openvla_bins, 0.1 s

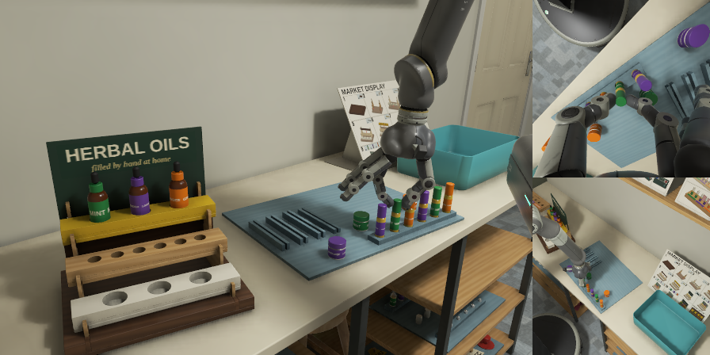R 295 47 973, -6 94 35, -99 -8 6, 14, tips 0 -20 176, 30 119 161, 0 17 178, -30 120 161. Base. Camera 475, 0 -94 -34

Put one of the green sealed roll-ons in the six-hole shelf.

128 123 126 128 128 128 0 128 128 128 128 126 130 128 127 128 128 126 130 128 128 128
